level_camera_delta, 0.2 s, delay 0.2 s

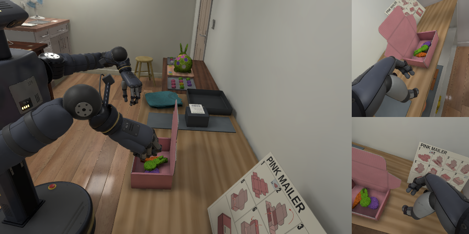R -63 383 476, 2 93 37, 100 0 -6, 34, tips 15 23 125, 24 71 126, 6 71 125, -10 40 66, -22 39 60. L -181 455 918, -4 99 -11, -75 4 66, 33, tips 15 -23 125, 24 -71 125, 6 -71 125, -10 -40 66, -21 -39 60. Base. Camera 1428, 4 50 87, 100 -8 0

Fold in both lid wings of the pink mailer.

R531501516500500500499t500500500i500501500m500501501r500500500l500500500 L556477485490469504499t500500500i500500500m500500500r500500500l500500500 B500500500
